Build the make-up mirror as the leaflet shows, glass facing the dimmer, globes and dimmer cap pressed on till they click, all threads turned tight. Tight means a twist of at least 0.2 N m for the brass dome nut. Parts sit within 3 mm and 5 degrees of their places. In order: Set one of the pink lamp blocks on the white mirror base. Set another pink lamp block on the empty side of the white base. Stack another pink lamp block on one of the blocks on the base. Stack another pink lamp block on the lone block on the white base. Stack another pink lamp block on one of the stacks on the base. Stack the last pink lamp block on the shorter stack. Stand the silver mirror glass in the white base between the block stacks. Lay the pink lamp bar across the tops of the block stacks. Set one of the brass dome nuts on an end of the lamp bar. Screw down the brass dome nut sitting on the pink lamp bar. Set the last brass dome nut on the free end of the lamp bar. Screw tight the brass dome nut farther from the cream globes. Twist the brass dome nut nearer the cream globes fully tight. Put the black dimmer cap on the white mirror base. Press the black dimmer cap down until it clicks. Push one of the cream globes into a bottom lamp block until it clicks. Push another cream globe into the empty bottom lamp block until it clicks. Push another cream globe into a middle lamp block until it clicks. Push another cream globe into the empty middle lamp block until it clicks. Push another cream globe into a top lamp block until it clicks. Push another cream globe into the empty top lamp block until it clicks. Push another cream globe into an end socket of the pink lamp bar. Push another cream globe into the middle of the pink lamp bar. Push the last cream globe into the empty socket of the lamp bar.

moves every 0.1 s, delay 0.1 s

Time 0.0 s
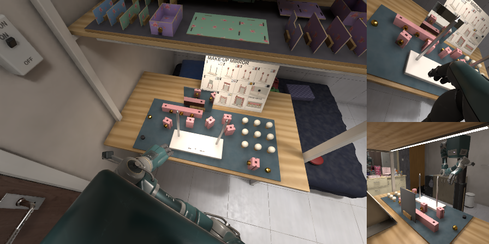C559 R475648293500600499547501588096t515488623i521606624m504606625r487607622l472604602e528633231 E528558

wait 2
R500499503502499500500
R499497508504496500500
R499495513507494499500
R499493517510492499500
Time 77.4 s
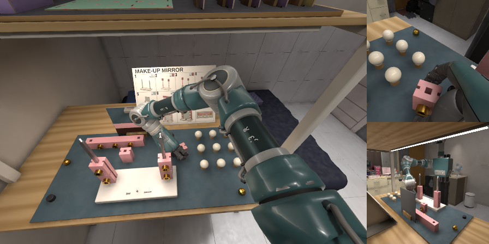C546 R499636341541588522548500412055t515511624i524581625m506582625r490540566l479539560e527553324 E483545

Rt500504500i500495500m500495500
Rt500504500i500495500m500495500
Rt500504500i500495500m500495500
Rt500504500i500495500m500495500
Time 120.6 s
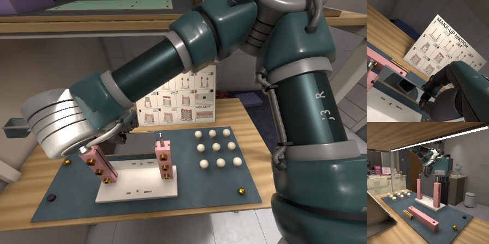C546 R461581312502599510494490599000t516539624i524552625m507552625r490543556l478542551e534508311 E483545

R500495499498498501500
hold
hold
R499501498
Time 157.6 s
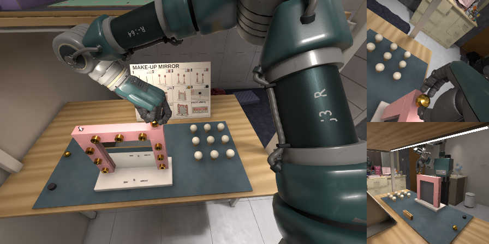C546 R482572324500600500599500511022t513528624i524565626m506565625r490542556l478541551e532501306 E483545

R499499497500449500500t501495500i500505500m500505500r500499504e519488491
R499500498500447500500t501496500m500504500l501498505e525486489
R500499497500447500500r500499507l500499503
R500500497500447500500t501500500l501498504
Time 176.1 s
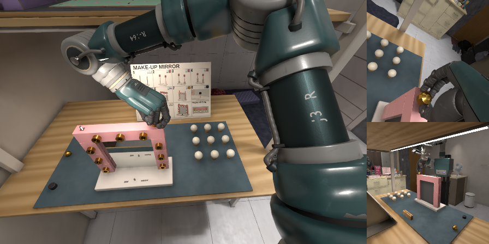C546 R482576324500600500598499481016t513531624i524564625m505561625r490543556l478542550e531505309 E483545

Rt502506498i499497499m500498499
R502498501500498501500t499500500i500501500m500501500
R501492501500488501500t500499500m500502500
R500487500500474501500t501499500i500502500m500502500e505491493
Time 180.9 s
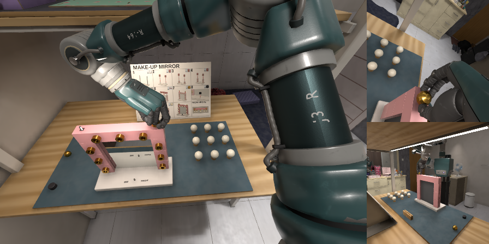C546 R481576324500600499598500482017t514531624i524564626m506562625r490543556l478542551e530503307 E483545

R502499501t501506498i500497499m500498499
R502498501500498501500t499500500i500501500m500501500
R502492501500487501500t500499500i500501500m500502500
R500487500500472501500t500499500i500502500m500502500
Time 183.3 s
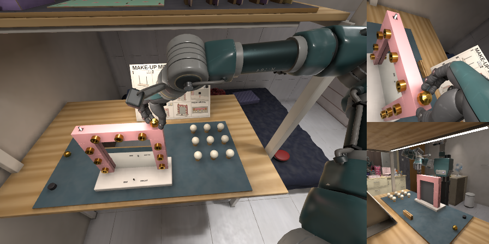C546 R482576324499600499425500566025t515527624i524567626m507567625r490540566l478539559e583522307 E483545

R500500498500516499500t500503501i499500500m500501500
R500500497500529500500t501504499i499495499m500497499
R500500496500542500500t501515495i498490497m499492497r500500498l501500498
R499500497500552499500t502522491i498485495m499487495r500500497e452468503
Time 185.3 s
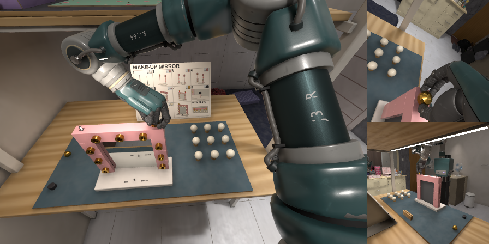C546 R482577324500600499598500481017t514531624i524564625m505562624r490543556l478542551e531505308 E483545

R502497499500498500500t500499500i500501500m500501500
R501492499500486500500t500499500m500502500
R500488499500471500500t500499500i500502500m500502500
R499490498501456501500i500503500m500502500e512490494
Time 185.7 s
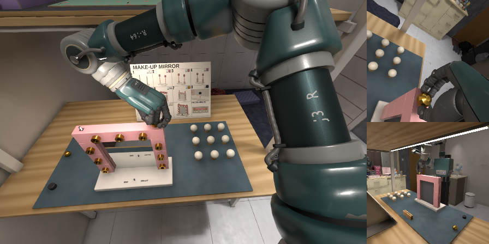C546 R482575324500600499599500488022t513527624i524565625m505564625r490542556l478542551e531505308 E483545

R498496497501447501500t500496500i500505500m500504500r500499502l500499501e517484489
R499499497500442500500t501496500m501505500r500497503e524483488
R500500497500442500500r500499506l501498505
R500500498500442500500t501498500r500499504l500499503e544501499
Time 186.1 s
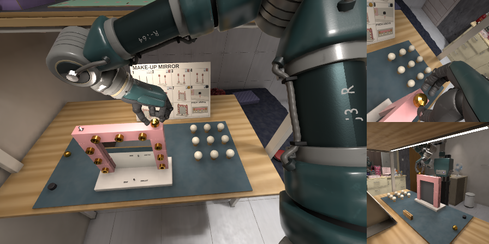C546 R482573324500600499576501565029t514525624i524569625m506569624r490540558l478541552e542499304 E483545

R501500498500442500500r500500503l501498504e552514505
R501500498500442500500m500501500r500500502l500499504
R501501498500442500500r500500502
R500502499500442500500r500500502e560533502
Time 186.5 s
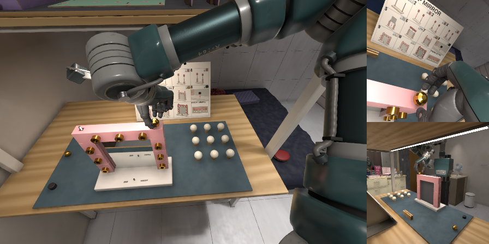C546 R482573324500600499503501600031t515524624i524570625m506570625r490540563l478539557e565506306 E483545

R500504499500444501500m500500501r500500502l501500502
R499507500500451501500r500500502
R499509501500462501500r500500502
R498507501500479501500
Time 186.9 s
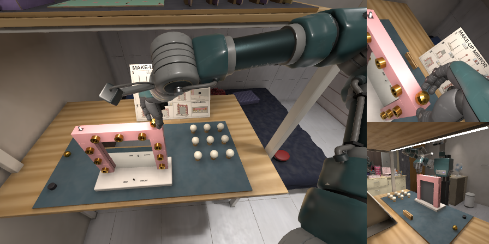C546 R482575324500600499438501579032t515523624i524570625m506571625r490540565l479539560e580518307 E483545

R499502500500493500500
R499500498500499500500
hold
R500500499t500502500i500498500m500497499
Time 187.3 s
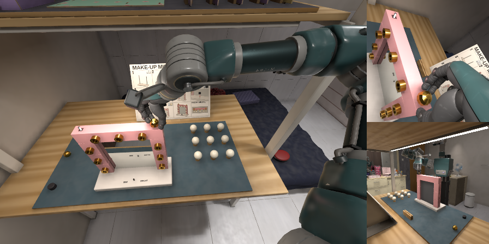C546 R482576324500600500424500566032t515523624i524570625m506570626r490540566l479539560e583522307 E483545

R500499499500502500500t500507500i500493500m500495499
R500499499500504499500t500509500i500496500m500495500e498494498
R499499498500504499500t500503500i500501500m500496500
R499499498500505500500t500503501m500496501
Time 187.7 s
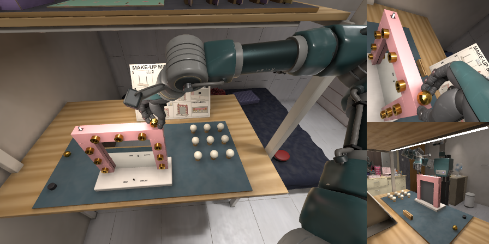C546 R482576324500600499426500568023t515529624i524567626m506566625r490540566l479539560e583521307 E483545

R500500498500515500500t501503499i499497499m500498499
R500500497500528500500t502512497i499492499m500494498r500501498l500500498
R498500496500542499500t502516495i499489498m500493497r500500497l501500497e465473503
R498500496500552499500t502517494i499489497m500491496e451467503
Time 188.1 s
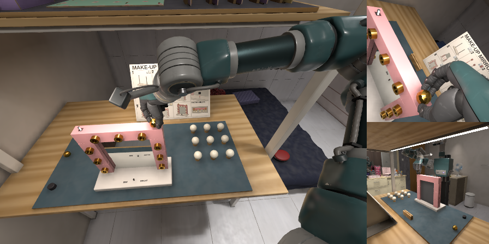C546 R482576324500600499443501582019t515532624i524568625m506565625r490540566l479539560e579517307 E483545

R497499497501556499500t503518493i498488497m499490496r500500497l501500497e442468502
R497499498501557499500t504521492i498487496m499489495r500500497
R498499499500557500500t505523491i498486496m499488495l500500497e443483499
R498499499500558500500m500489495r500500497
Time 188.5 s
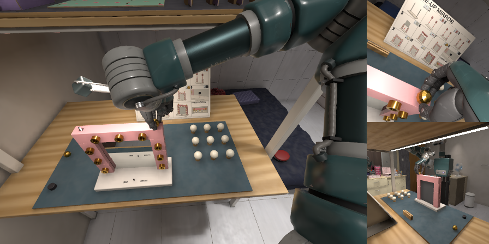C546 R482577323500600499527501596017t513533623i524566625m506563625r490540561l480539556e551503307 E483545

R498499500500558499500t505525490i498485496m500488496l500500498
R498499501500557499500m500489496r500501497l500501498e457496497
R499499501500557500500
R499499501500556500500e475504500
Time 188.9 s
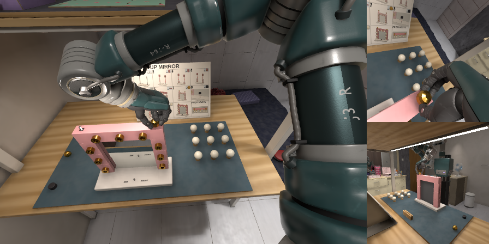C546 R481577324500600500589500546016t513532624i524564625m506562625r491540558l479539553e534502307 E483545

R501499502499548500500t506525491i498487496m500490496r499501499l500501499
R501499501500538500500t506524491i498488496m500491496r499501499
R502499500500522500500t507523491i498489496l500501499
R502499500t507521493i498490497m499492497r500501499l500501499
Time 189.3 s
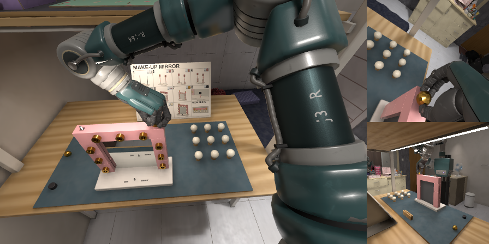C546 R482576324500600500599500489016t512532624i524564625m506562625r490541557l479540552e530504307 E483545

Ri498491497m499493497
Rt507521493r500501499
Rt505516495i499493498m500495498
R502499501500501501500t502506498i500498499m500498499
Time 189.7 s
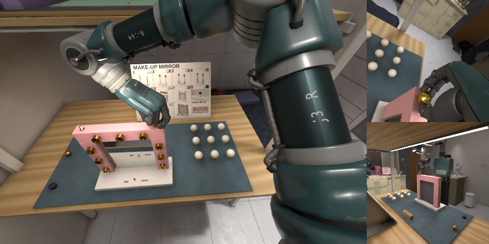C546 R482577324500600500598500482017t513531624i523564625m506562625r490542556l478541551e530504308 E483545

R502498501499499501500t500499500i500501500m500501500r500499500
R501493500499488500500t500499500m500502500
R500488500500474500500t501499500i500502500m500502500e505491494
R499489498500460501500t501500500i500503500m500502500e511489493
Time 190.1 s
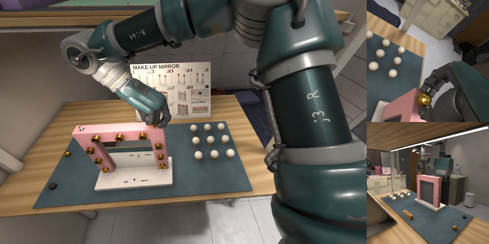C546 R482575324500600499600500493022t512527625i524565625m506564625r490541556l478541551e531502306 E483545

R499495496500451501500t501496500i500506500m500505500r500500502l500499501e518492495
R499499497500447500500t501495500i500504500m501506500r500498503e524496498
R499500498500447500500t502496500r500499506l501498505
R500500498500447500500r500499504l501499504
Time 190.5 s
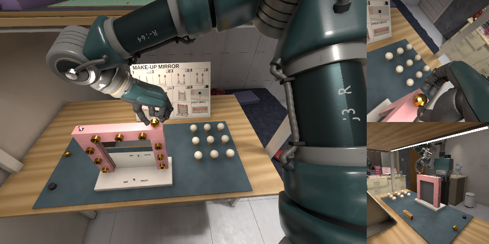C546 R482573324500600499581501559030t513524624i524570625m506569625r490540558l478540552e541500305 E483545

R501500497500446500500r500500503e544506501
R501500497500446500500r500500502l500500502
R500499498500447500500r500500502
R500500499500447500500r500500502l500500502e556525502
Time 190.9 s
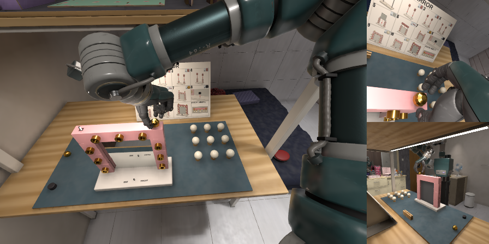C546 R482573324500600499525501597032t515523624i524570625m507570625r490540562l479540556e555502306 E483545

R501501499500447500500r500500502
R500502499500448501500r500500502l500500502
R500504500500450501500e543536498
R499507501500456500500r500500501e531531499
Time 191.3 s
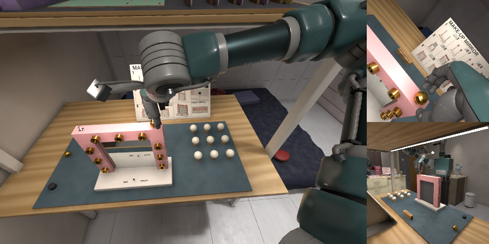C546 R482574324500600499443501582032t515523624i524570625m507570625r490540565l478539558e581518306 E483545

R498509501500464500500l501500501e520525501
R498507500499479501500
R499503499499492501500
hold
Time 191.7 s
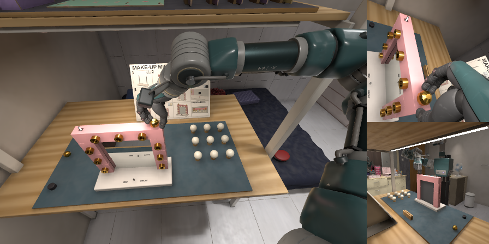C546 R482576324500600500414500552032t515523624i524570625m507570625r490540566l479539559e585524307 E483545

hold
R500499499500502499500t500502500i500499500m500498500
R501499500501504499500t500505500i500493500m500495500
R500499500501504500500i500491500
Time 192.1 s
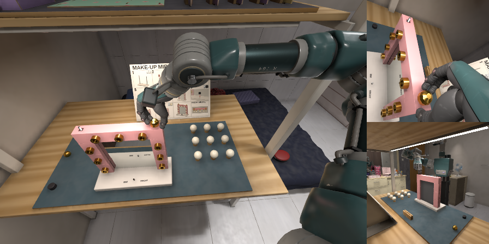C546 R482576324500600499415501552031t515524624i524570625m507569625r490540566l479539559e585524307 E483545

R500499499500503500500t500505500i500501500m500495500
R500500498500502500500t500504500m500495500
R500500498500504500500t500504500m499500500
R500500498500515500500t500499500i500498500m500499500
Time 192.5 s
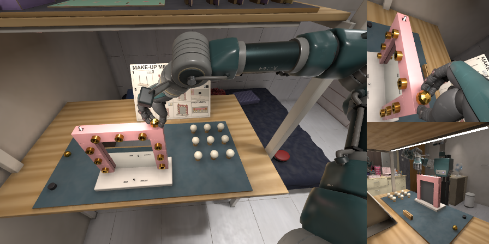C546 R482576324500600500417500556023t515530624i524569625m507565626r490540566l479539559e585524306 E483545

R500500497500527499500t501510497i499492499m500494498r500501499l500500499
R499500496500539499500t502517494i499488497m500490496r500500497l500500497e476474501
R499500496500547500500t502522492i498487496m499488495e464469502
R499499496500552500500t503524490i498485495m499487494r500500497e453468503
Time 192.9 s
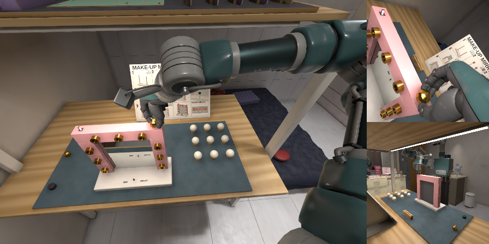C546 R482577324500600499448501585017t515533623i524567625m506564625r490540564l479539558e575514307 E483545

R499499497500554499500t504527488i497484495m499486493r500500497l501501498e445470503
R498499498500555499500t505530486i497482494m500485493l501501498
R498498499501554499500t505532485i497481494m500484493r500500497l501501498
R499498500501547499500t505534483i497479493m499483492r500500497l500500498e456489499
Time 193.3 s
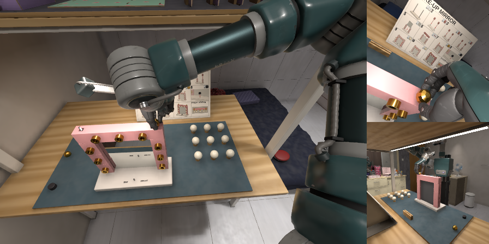C546 R482577323500600499513501599016t515534623i524567625m506562624r490540561l479540555e559506308 E483545

R500498501500537500500l500500498
R500498501500522500500t506533484i497482494m499485493r500501497l500500498
R501498501500509500500t506530486i498484495m501488495l500501498
Rt506527488i497485495m502493497
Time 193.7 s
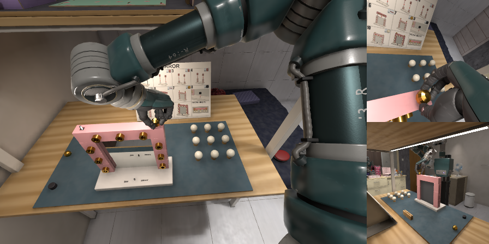C546 R482577324500600500562500579013t513534623i524566625m504558623r491540558l479540553e545503308 E483545

Rt505524490i497486495m501494497r499501499
Rt504521492i497488496m500496498l500501499
Rt504520493r499502499
Rt504519493i498489497m500497499
R500499500
Rt504521492
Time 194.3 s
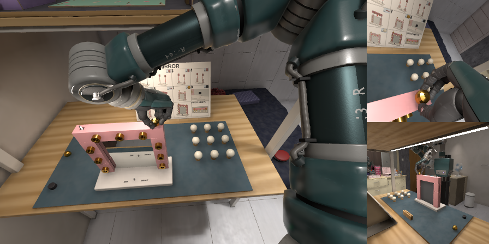C546 R482576324500600500563500578015t515533624i525566625m506559624r490543556l478542551e544503308 E483545

R500499500500501500500t503522491i497488496m500496498
R499499501500515500500
R499499502499531500500e478496498
R499499502499528500500t505525490i498487496m500495498
R500498501500514500500t508527489i498487496m500494497
